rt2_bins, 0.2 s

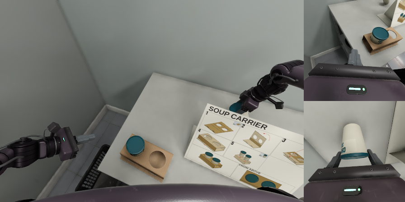R 502 -465 918, 11 14 -98, -81 59 0, 80. L 356 237 969, 45 -65 -62, -82 -57 0, 0. Base. Camera 128 -4 1517, 59 -3 -80, -4 -100 0

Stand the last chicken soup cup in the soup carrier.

0 134 137 134 155 110 148 72 128 128 128 128 128 128 247 128 128 128
